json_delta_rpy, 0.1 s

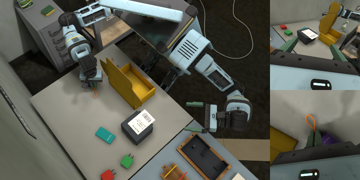R 488 -42 31, 4 4 -100, 75 -66 0, 5. L 298 441 168, 60 -77 -22, -79 -61 -1, 110. Base. Camera 725 563 1116, -32 -35 -88, -74 67 0

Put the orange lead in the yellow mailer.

{"right": {"position": {"x": 0.3, "y": -9.2, "z": 19.8}, "rotation": {"roll": 0.2, "pitch": -0.1, "yaw": 0.8}, "grip": 0.00}}
